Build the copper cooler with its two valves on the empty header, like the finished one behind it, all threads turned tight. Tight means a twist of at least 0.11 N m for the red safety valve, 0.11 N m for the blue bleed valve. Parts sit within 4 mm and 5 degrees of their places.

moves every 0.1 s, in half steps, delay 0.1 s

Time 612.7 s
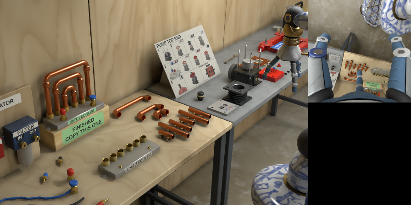C527 R626675645500600499421499438142t500418647i571541647m429541647e664621574

hold
B502500501
B506501502
B513502505
B520503507
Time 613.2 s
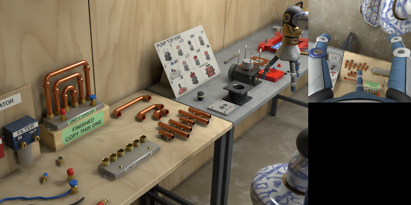C527 R624675646500600499422499438142t500418647i571541647m429541647e663621575

B525504509
B530506512
B535507514
B539507514
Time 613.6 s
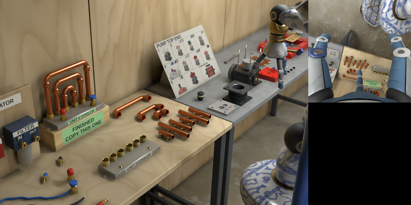C527 R612675654500600499424499435142t500418647i571541647m429541647e655621583

B542507515
B545508517
B546508518
B548508518
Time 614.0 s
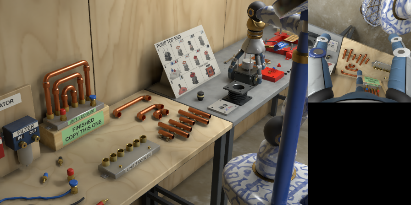C527 R593675665500600499427499431142t500418647i571541647m429541647e639621596

B547508518
B546509518
B545509517
B542507515
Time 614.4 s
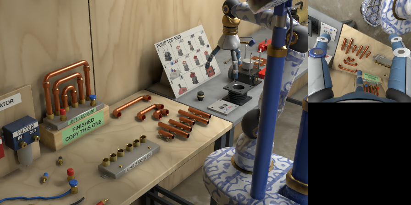C527 R570675676500600499431499427142t500418647i571541647m429541647e621621610

B540506515
B535506514
B530506511
B524504509
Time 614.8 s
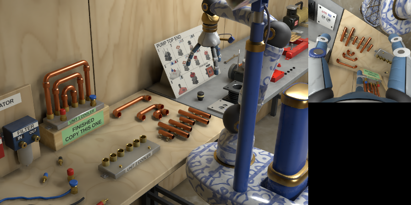C527 R553675684500600499434499425142t500418647i571541647m429541647e605621620

B519503507
B513502505
hold
hold
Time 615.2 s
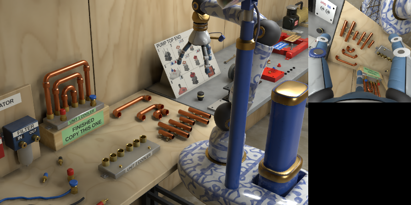C527 R544675687500600499436499423142t500418647i571541647m429541647e597621625

hold
hold
R493502497
R464510478502492499500t500506500i495497500m505497500
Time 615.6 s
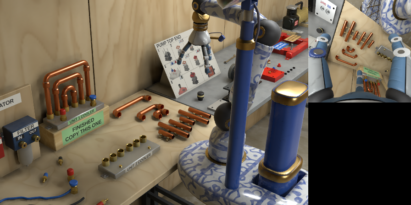C527 R545675687500600499436499423142t500418647i571541647m429541647e597621625

R431520457502486499500t500512500i490494500m510494500
R414524446502484499500i490494500m510494500
R417526442503484498500t500509499i491495499m509495499
R420528440503484498500t500506500i491495500m509495500
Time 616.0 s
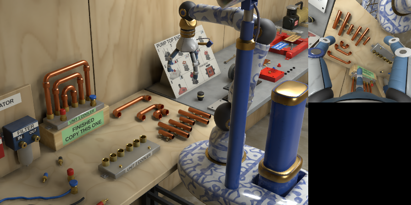C527 R530680678502600501444502417124t500430647i561535647m439535647e593620626

R421530437502484499500t500505500i490495500m510495500
R421530437502484499500t500506500i490494500m510494500
R422532436503484498500t500507500i490494500m510494500
R422532436503484498500t500508500i490494500m510494500
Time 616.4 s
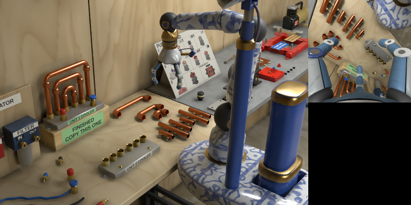C527 R513687664504600504454505411102t500437647i549529647m451529647e585618625

R425532439502484499500t500508500i490494500m510494500
R423534441503484501500t500508500i490494500m510494500
R422534439504484499500t500508500i490494500m510494500
R421534437504484499500t500509500i496497500m504497500
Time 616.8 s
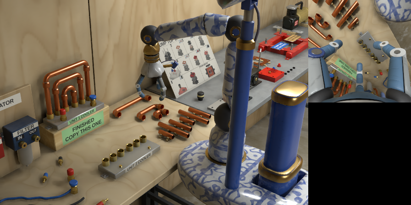C527 R496694650505600508465509407078t500447647i538522647m462522647e571616623

R422534439503484501500t500510500i495497500m505497500
R423534441502484503500t500512500
R423534441501482502500t500502500i494497499m505497499
R421534442501482502500t500511498i484491495m516491495
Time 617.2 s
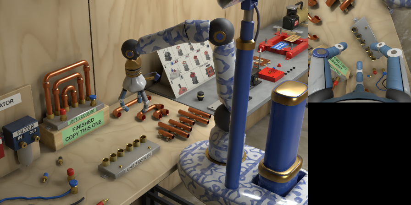C527 R479702637505599511477512403061t500459647i533519647m467519647e555617618

R422536443501484502500t500504500i499500500m501500500e431520464
R424536442499484503500t500509498i494496498m507496498e430526462
R421538442499482503500t500499501i508505502m492505502
R421538444497480502500
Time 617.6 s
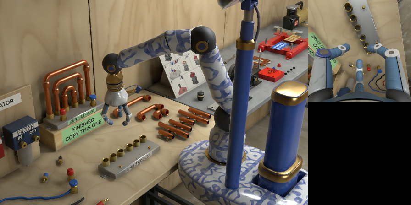C527 R462710624504599512490512401046t500466646i525515645m475515645e539622610

R422540443495480503500
R423540445495480503500
R423542448496480501500
R423544448494478502500
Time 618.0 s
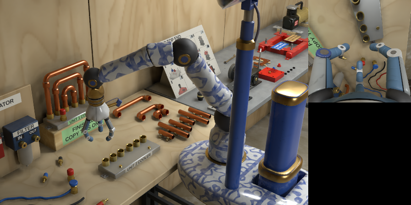C527 R445719611502600510505510401057t500464647i531518646m468518646e523630604

R422544446492476503500
R424546449491478501500e435566485
R426548453491478501500
R431550452492476503500
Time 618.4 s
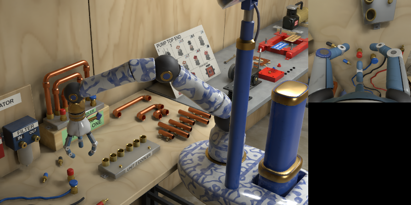C527 R429729599501600505521504402057t500463647i532518646m468518646e508644601

R440548460492478503500
R463530476494486502500
hold
hold
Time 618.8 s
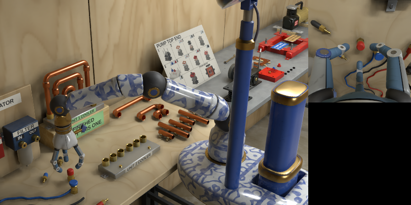C527 R418738592501600500534500406057t500463647i532518646m468518646e497659600

hold
hold
hold
hold
R498498501
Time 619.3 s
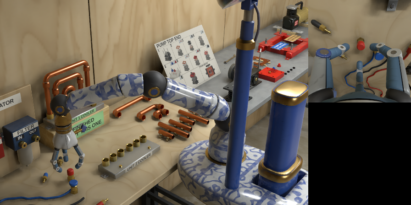C527 R418738592500600500534500406057t500463647i532518646m468518646e497659601

hold
hold
hold
R506512501t500505500i496498500m504498500
R511524502
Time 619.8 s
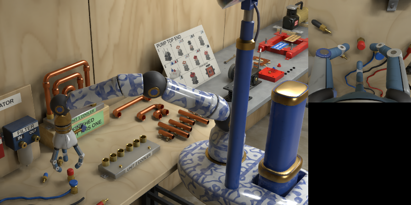C527 R418737592500600500534500406057t500463647i532518646m468518646e497659601

R510526501t500506500i496498500m504498500
R506524501t500505500i496497500m504498500
R503524501t500505500i496498500m504498500
R502520499t500505500i496498500m504498500
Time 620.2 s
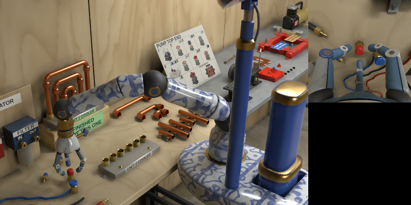C527 R420743593500600500534500406047t500470647i527516646m472516646e498658600

R500512500t500505500i496498500m504497500
Rt500505500i496498500m504497500
Rt500505500i496497500m504497500
Rt500505500i496497500m504498500
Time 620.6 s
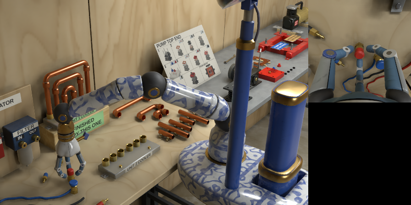C527 R420746593500600500534500406035t500476647i523514646m477513646e497659600

Rt500505500i496497500m504498500
Rt500505500i496498500m504498500
Rt500506500i496498500m504498500
Rt500506500i496498500m504498500
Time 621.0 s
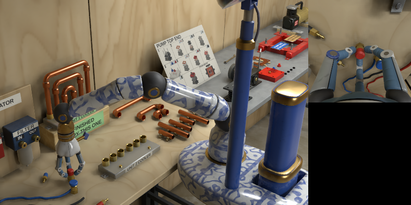C527 R420746593500600500534500406025t500482647i518510646m481511646e497659600

Rt500500499i500499500m502499500
Rt500506496i492495496m507495496
Rt500512493i485491491m515491491
Rt500518491i479488487m520488488
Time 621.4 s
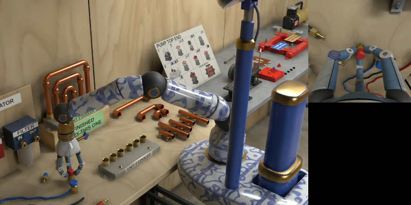C527 R420746593500600500534500406022t500483647i517510647m483510647e497659600

Rt500516492i480489488m519489489
hold
R500494500i481488489
R503474501500496500500
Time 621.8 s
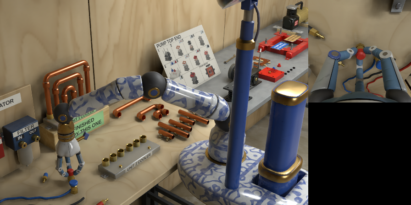C527 R420746593500600500534500406019t500485646i516510646m484509646e497659600

R509452503500492500500
R527442509498482501500
R546442513498468501500
R566452517500456500500
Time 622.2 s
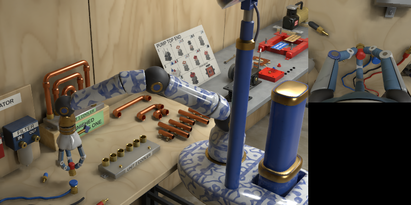C527 R423737593500600500541500409019t500485646i516510646m484509646e501653602

R581462521502446499500e566426517
R587472524501444497500e567432518
R593480525499444496500e567440523
R591494526501444497500
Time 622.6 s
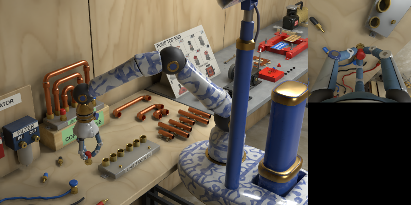C527 R439729598499600499572500431019t500485646i516510646m484509646e515636606

R590508525502442499500
R585524523502440499500
R571534521502442499500
R542524513502464499500
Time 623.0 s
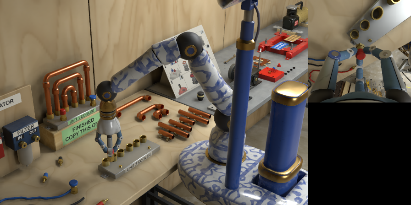C527 R459731604500600500595500469019t500485646i516510646m484509646e529626611

hold
hold
hold
R504506502
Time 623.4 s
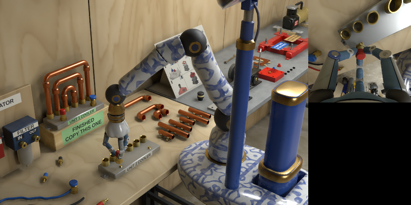C527 R465734605500600500599500484019t500485646i516510646m484509646e532625613

R508512505
R506514506
R504516502
R500518500
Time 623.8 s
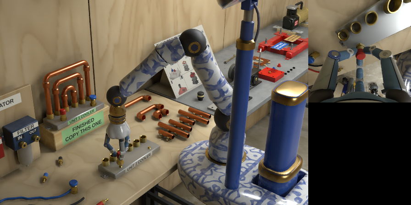C527 R466736606500600500599500484019t500485646i516510646m484509646e531625613

R500514500500508500500
R500506500500546500500
R501502502498586501500m520490489
R502502503498604501500e503500479
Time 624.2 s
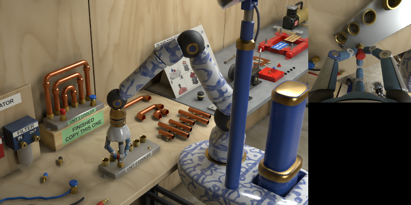C527 R466739606500600500595500469019t500485646i516509646m484509646e530626612

R502502503500608500500
R503502501500610500500
R503502501500610500500
R503502501500610500500
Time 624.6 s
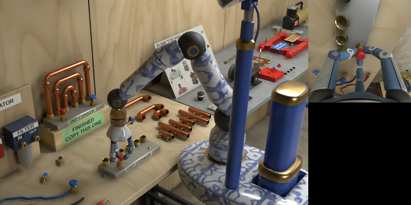C527 R466739606500600500543500410019t500485646i516509646m484510646e530626608

R504502499500610500500e502502475
R504502499500610500500
R503502498500608500500
R503502498500608500500
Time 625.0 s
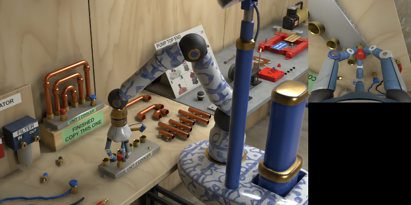C527 R467739606500600500462500408019t500485646i516509646m484510646e531626603

R503502498500610500500e501506473
R502502496498608501500
R502502496498608501500t500514493i480489489m519488489
R501502497500610500500e500510467
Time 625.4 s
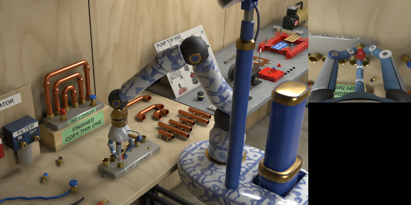C527 R467739606500600500406500466019t500485646i516509646m484510646e532627598

R501502497500610500500
R501502497500608500500
R501502497500610500500
R499502498500610500500e499516462
